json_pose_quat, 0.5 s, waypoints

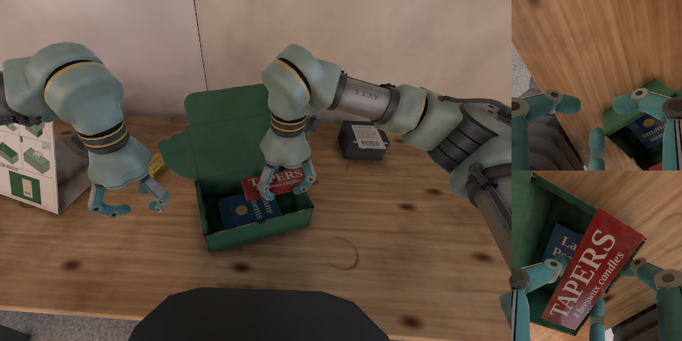R 462 -41 125, -1 0 -100, -96 -29 1, 58, tips 0 -43 147, 28 18 146, -30 18 146. L 385 229 148, 0 0 -100, 99 17 0, 40, tips 0 28 133, 24 -14 133, -25 -14 132. Base. Head 2 45. Camera 108 4 521, 71 2 -70, 3 -100 0
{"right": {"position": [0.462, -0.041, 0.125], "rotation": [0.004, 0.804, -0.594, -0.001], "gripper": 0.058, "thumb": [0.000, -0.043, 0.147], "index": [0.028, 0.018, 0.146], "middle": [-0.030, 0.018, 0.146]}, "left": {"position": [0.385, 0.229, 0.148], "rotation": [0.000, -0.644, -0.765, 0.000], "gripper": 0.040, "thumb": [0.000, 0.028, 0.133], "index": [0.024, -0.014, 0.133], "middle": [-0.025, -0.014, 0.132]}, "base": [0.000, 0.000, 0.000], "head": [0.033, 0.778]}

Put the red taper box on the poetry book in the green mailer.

{"right": {"position": [0.467, 0.024, 0.064], "rotation": [-0.001, 0.811, -0.585, -0.001], "gripper": 0.043, "thumb": [0.000, -0.028, 0.144], "index": [0.027, 0.008, 0.144], "middle": [-0.029, 0.009, 0.145]}, "left": {"middle": [-0.024, -0.013, 0.133]}, "head": [0.032, 0.777]}
